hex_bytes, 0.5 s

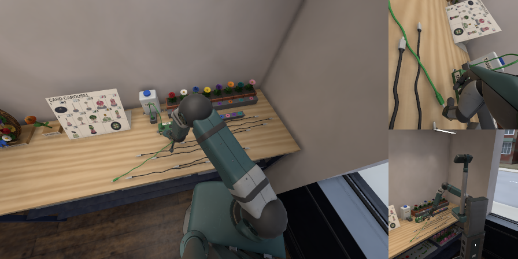R -153 847 471, 13 97 19, -81 0 59, 13, tips 17 28 106, 17 67 108, 6 44 74. Base. Head 10 57. Camera 893, 0 84 54, 100 0 0

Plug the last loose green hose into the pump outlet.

72D7F58878157FF859EE77FF8477E780A7BE7EA80A7FF7F2800800800800800
